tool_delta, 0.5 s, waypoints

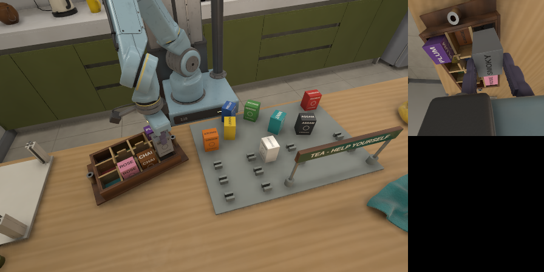R -161 426 431, -1 100 0, 52 0 -85, 37. Base. Camera 555, -4 72 69, 100 6 0

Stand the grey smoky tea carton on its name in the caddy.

R500500542500500501497 B500499500
